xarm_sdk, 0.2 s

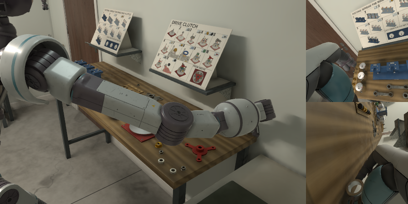R 638 -840 30, 66 -10 -75, 18 98 3, 23, tips 21 28 153, 22 87 154, 9 55 79. L 692 430 542, 0 0 -100, -100 0 0, 119, tips 21 14 152, 30 -130 154, 6 -130 154. Base. Camera -588 -898 702, 83 36 -42, 40 -92 0
right.set_servo_cartesian([638.2, -840.0, 29.6, 177.9, 41.8, 168.5])
right.set_gripper_position(163)
right.move_thumb(21.4, 27.9, 153.1)
right.move_index(22.3, 86.9, 154.4)
right.move_middle(8.8, 55.4, 79.0)
left.set_servo_cartesian([691.9, 430.2, 541.9, -180.0, 0.2, -90.0])
left.set_gripper_position(850)
left.move_thumb(21.5, 13.7, 151.9)
left.move_index(29.9, -129.7, 153.6)
left.move_middle(5.8, -130.2, 154.5)
base.move(0.0, 0.0, 0.0)

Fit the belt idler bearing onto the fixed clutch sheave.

right.set_servo_cartesian([639.1, -839.6, 29.6, 178.0, 41.8, 168.5])
right.set_gripper_position(52)
right.move_thumb(22.4, 39.3, 151.1)
right.move_index(23.4, 76.0, 152.4)
right.move_middle(8.8, 55.4, 78.9)
left.set_servo_cartesian([691.8, 430.1, 541.0, -180.1, 0.2, -90.0])
base.move(0.1, 0.1, 0.0)
